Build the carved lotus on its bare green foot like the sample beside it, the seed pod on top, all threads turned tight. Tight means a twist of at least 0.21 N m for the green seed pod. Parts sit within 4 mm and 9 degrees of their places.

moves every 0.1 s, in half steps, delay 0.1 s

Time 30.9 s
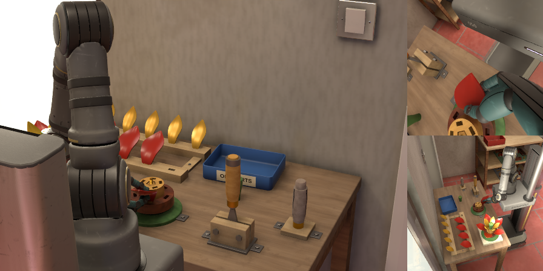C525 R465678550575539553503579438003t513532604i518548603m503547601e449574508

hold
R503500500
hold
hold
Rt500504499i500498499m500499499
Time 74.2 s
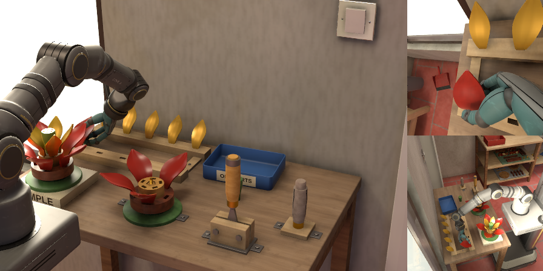C525 R415684639409537483524583550020t513523604i517556606m503556605e425609567

Rt500503501i501497500m500497500
Rt500506499i501495499m500495498
Rt501507499i501495499m500495498
Rt501508498i500495498m500495498
Rt501507499i500495499m501495498
Rt501506499i499495498m501495498
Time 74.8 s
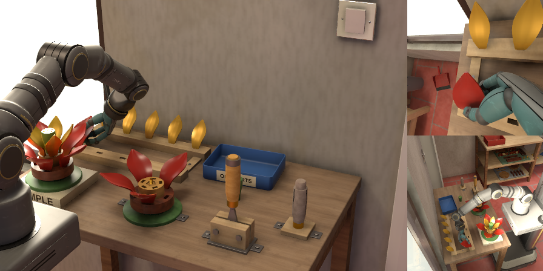C525 R415684639409537483524583550008t513530603i519551605m503551604e425609567

Rt501506499i499495498m501495498
Rt500508498i499495498m500495498
Rt500509497m500496498
hold
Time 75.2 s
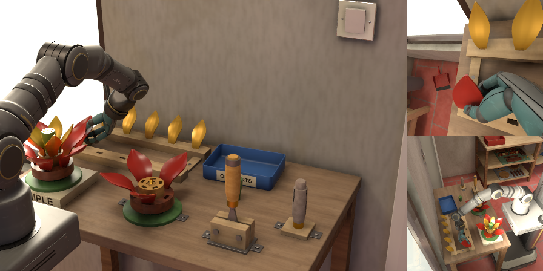C525 R415684639409537483524583550004t514532604i518548604m504548603e425609567

hold
R500494500
R500480500e491480502
R500462500e493462504
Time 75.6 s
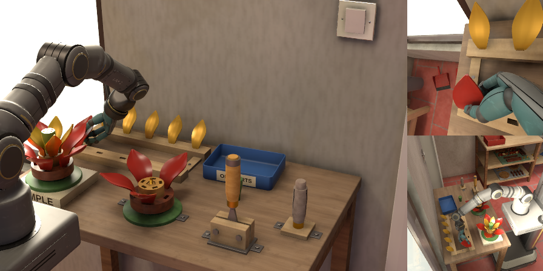C525 R415684639409537483524583550003t513532604i518548604m504549603e425609567

R501446499e494444503
R501440499e499438501
R501446499e500444500
R500460500
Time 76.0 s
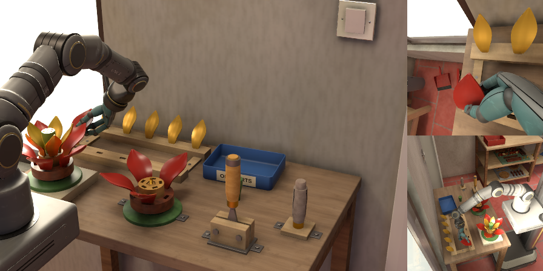C525 R415677639409537483524583550003t513533604i518548604m504548602e424602568

hold
hold
hold
R501498499
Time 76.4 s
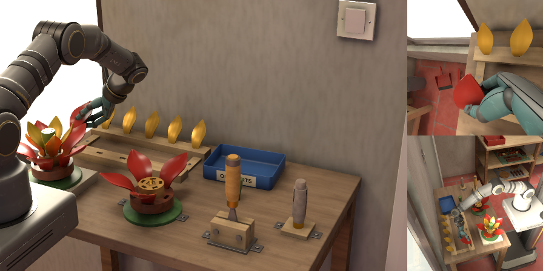C525 R415673639409537483524583550003t513533604i518548604m504548602e424598568

hold
hold
R515484489500502500500
R531468477500504500500
R559444457501518499500
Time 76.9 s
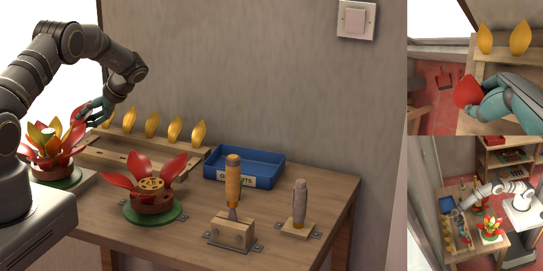C525 R416672638409537483525583550003t513533604i518548604m504548602e424597567

R582428441501532499500
R605418423501550499500
R619416408501562499500
R625424391501570499500
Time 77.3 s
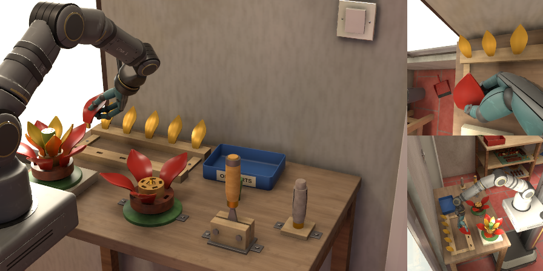C525 R428661630408538500534582546003t513533604i518548604m504548602e426586560

R626434380501572499500
R622448370501574499500
R618460362501576499500
R611474355501576499500
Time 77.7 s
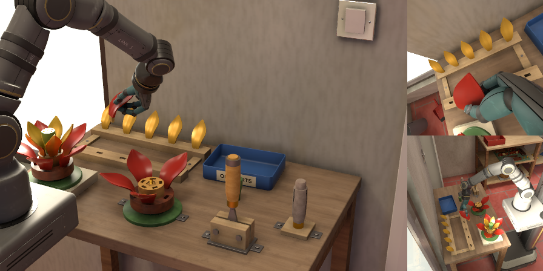C525 R447651613415539535550581530003t513533604i518548604m504548602e426572544

R606486349500576497500
R598500343500574497500
R591512341500574497500
R581528339499572499500
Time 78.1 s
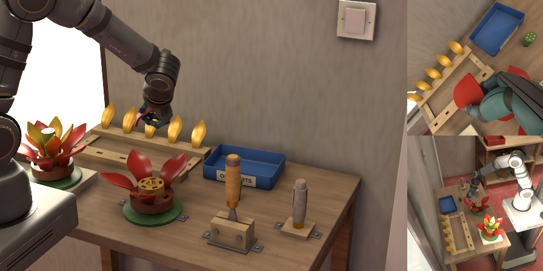C525 R464649591437539567559580509003t513533604i518548604m504548602e421564530

R572544342499570499500
R559564351499566499500
R546582366499558499500
R530590402499540499500
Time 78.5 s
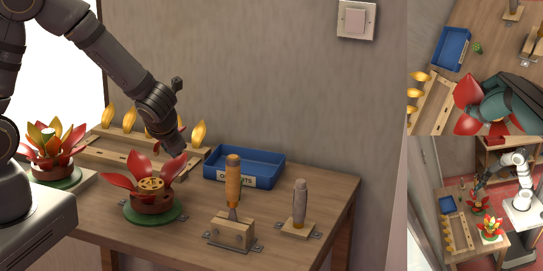C525 R476656567465539585558580487003t513533604i518548604m504548602e420562523

R517588436
R509578468497510500500
R503564486
R502542496
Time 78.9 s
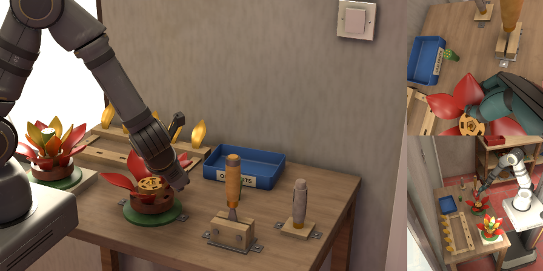C525 R480669557477540589556580479003t513533604i518548604m504548602e429565523

hold
hold
hold
hold
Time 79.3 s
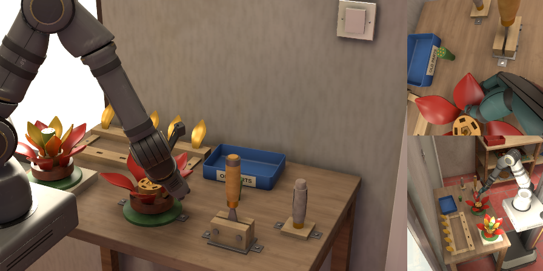C525 R480673556478540589556580478003t513533604i518548604m504548602e433568524

R501500504499500499500
R501502507
hold
R500502506499500499500
R501504504
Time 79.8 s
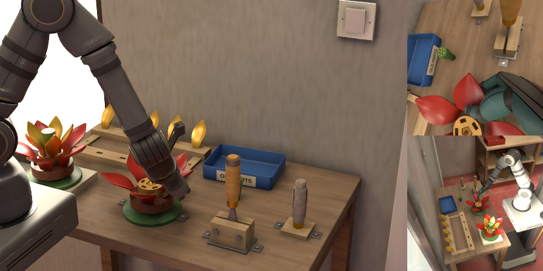C525 R480674557478541589557579477003t513533604i518548604m504548602e433568525

R501506501
R501510501
R501512501
R500510500
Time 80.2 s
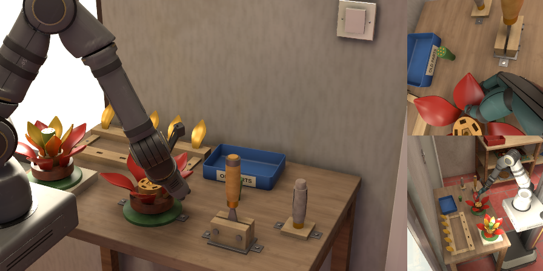C525 R480675557478541588557579477003t513533604i518548604m504548602e433568525

hold
hold
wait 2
R501504501
R501510501
